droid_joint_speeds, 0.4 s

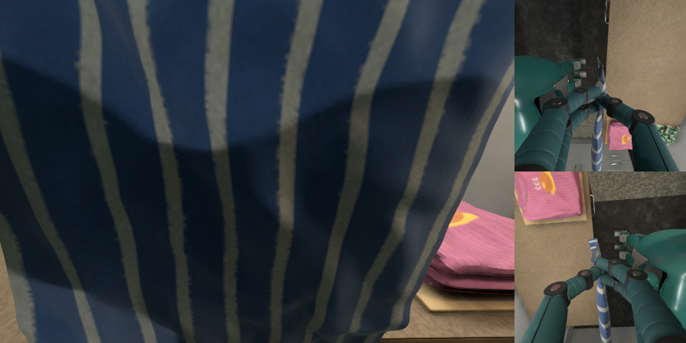R joints 133 71 -77 103 134 -108 -111, 312 -171 1289, 0 0 -100, -100 0 0, 0, tips 0 -6 144, 12 2 147, -12 7 144. L joints 141 71 -86 104 -44 104 66, 309 161 1291, 1 0 -100, 100 -1 1, 0, tips 0 7 145, 12 -7 146, -12 -6 146. Torso joints 489. Base. Head 0 17. Camera 202 0 1092, 95 0 -30, 0 -100 0

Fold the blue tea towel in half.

[-0.10, 0.07, -0.03, 0.22, -0.06, 0.17, 0.04, 1.00, 0.000, 0.000, 0.000, 0.000, 0.000, 0.000, 0.000, 0.000, 0.000, -0.11, 0.05, -0.02, 0.21, -0.07, -0.17, 0.05, 1.00, 0.000, 0.000, 0.000, 0.000, 0.000, 0.000, 0.000, 0.000, 0.000, 0.000, 0.000, 0.000, 0.000, 0.00, 0.00]
